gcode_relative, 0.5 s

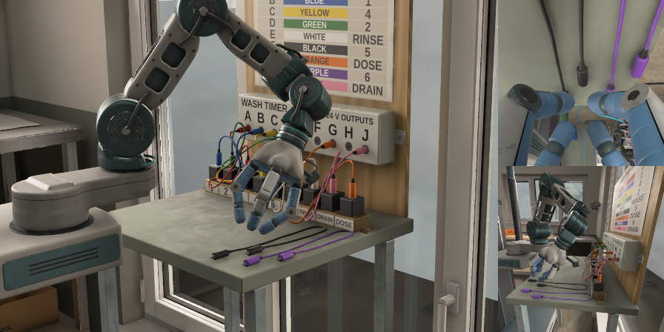R 349 -245 66, -58 1 -82, -59 -69 41, 27, tips 0 -23 158, 23 0 158, 0 23 158, -24 0 158. Base. Camera -643 -1367 523, 64 73 -23, 75 -66 -2

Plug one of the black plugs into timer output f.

G91 G1 X-4.4 Y-0.6 Z-6.0 A0.1 B2.4 C0.2 S27.6
